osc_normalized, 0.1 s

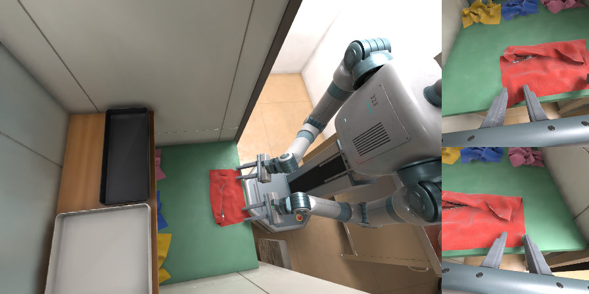R 445 -26 824, 67 -12 -73, -18 -98 0, 40. L 443 173 824, 68 0 -73, 0 -100 1, 36. Base. Camera 696 257 1850, -16 -38 -91, -98 13 12

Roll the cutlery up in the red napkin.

[0.000, 0.000, 0.000, 0.000, 0.000, 0.000, 0.37, 0.000, 0.000, 0.000, 0.000, 0.000, 0.000, 0.44, 0.000, 0.000, 0.000]
